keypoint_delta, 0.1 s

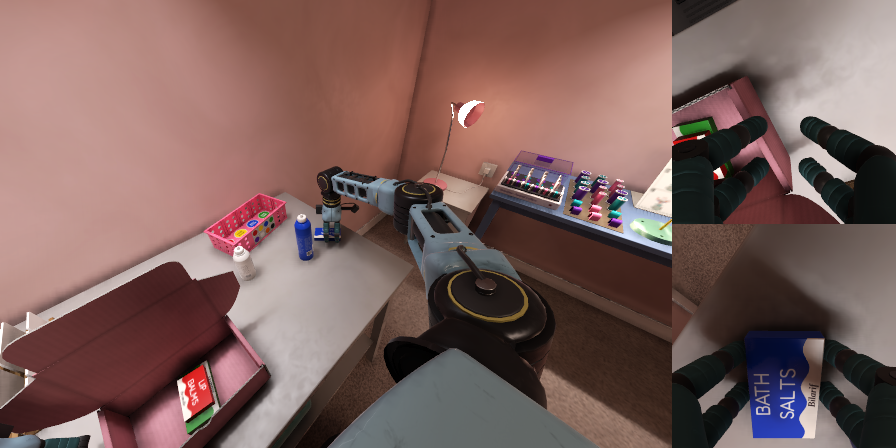R -13 557 610, 0 100 0, -1 0 -100, 51, tips 19 -33 131, 19 34 131, -19 34 131, -19 -34 131. L -366 444 0, -1 100 -1, -92 -1 -39, 23, tips 19 20 131, 19 -20 131, -19 -20 131, -19 20 131. Base. Head -48 40. Camera 579, 0 64 76, 100 0 0

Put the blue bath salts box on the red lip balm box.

R516465473503501485496501515t500504499i500493499m500493499r500505499 L500500500496500498504500501t500500500i500500500m500500500r500500500 B500500500 E501500
